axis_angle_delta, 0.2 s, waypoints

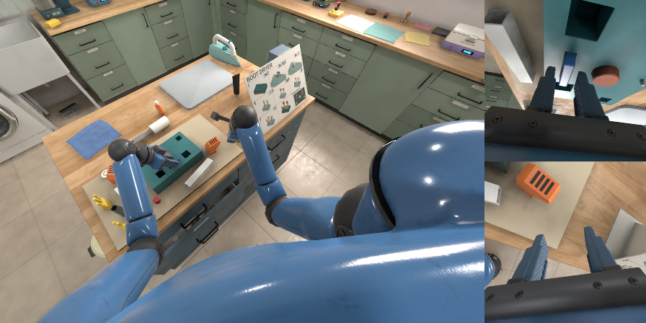R 589 -169 1036, 49 5 -87, 78 -46 42, 52. L 587 103 977, 22 -45 -86, 90 44 -1, 29. Base. Camera 95 -25 1639, 49 -19 -85, -36 -93 0

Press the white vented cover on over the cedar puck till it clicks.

right position: 0.0 0.0 0.0
left position: 0.8 2.2 1.9; rotation: 0.66 0.30 -0.69 2.9; gripper: 5.6
base: 0.0 0.0 0.0
